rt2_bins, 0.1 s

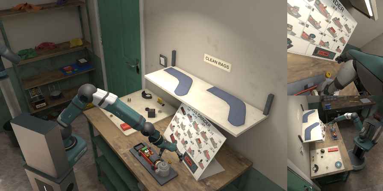R 223 -610 107, 2 -4 -100, 22 -97 5, 96, tips 15 -12 123, 21 106 124, 4 106 126. Base. Camera -700 -923 1139, 75 38 -54, 44 -90 -2

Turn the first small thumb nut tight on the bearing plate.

0 128 128 129 129 132 133 0 128 128 128 128 128 128 128 128 128 128 128 128
